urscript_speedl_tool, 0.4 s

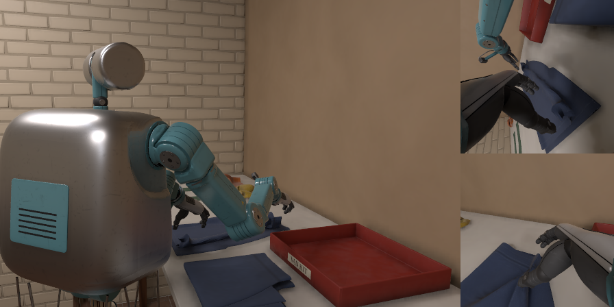R 176 435 1481, -23 74 63, 94 0 35, 83, tips 15 -1 125, 21 97 126, 4 96 125. L -138 431 1280, -19 84 50, -93 0 -36, 81, tips 15 1 125, 21 -96 126, 4 -95 126. Base. Camera 520, 0 14 99, 100 -1 0

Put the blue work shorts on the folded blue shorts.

speedl(in_tool([0.017, -0.036, 0.011, 0.05, -0.60, -0.14]), a=5) # right
rq_move(0) # right
set_thumb([-0.003, -0.016, -0.007]) # right
set_index([0.000, 0.009, -0.005]) # right
set_middle([0.000, 0.009, -0.002]) # right
speedl(in_tool([-0.023, -0.042, 0.013, -0.05, 0.46, -0.15]), a=5) # left
rq_move(0) # left
set_thumb([0.002, 0.014, -0.005]) # left
set_index([0.000, -0.013, -0.003]) # left
set_middle([0.000, -0.013, 0.000]) # left
set_base([0.000, 0.000, 0.000])
